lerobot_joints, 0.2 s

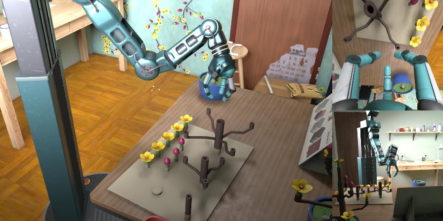R joints 7 29 102 -31 -101 -143, 530 -110 191, 0 0 -100, -53 85 0, 38, tips 0 -27 152, 24 14 152, -24 14 152. Torso joints 685. Base. Camera 248 -1156 824, 7 83 -55, 100 -8 0
{"j1.pos": 6.9, "j2.pos": 28.7, "j3.pos": 102.3, "j4.pos": -30.7, "j5.pos": -101.4, "j6.pos": -143.1, "grip.pos": 26, "thumb_x.pos": 0.0, "thumb_y.pos": -27.5, "thumb_z.pos": 152.1, "index_x.pos": 23.8, "index_y.pos": 13.7, "index_z.pos": 152.3, "middle_x.pos": -23.5, "middle_y.pos": 13.6, "middle_z.pos": 151.9, "t1.pos": 684.6, "forward.pos": 0.0, "left.pos": 0.0, "turn_left.pos": 0.0}

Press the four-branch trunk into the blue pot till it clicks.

{"j1.pos": 13.5, "j2.pos": 30.0, "j3.pos": 100.2, "j4.pos": -31.1, "j5.pos": -100.9, "j6.pos": -142.0, "grip.pos": 26, "thumb_x.pos": 0.0, "thumb_y.pos": -27.6, "thumb_z.pos": 152.1, "index_x.pos": 23.4, "index_y.pos": 13.6, "index_z.pos": 152.2, "middle_x.pos": -23.6, "middle_y.pos": 13.7, "middle_z.pos": 151.8, "t1.pos": 684.6, "forward.pos": 0.0, "left.pos": 0.0, "turn_left.pos": 0.0}
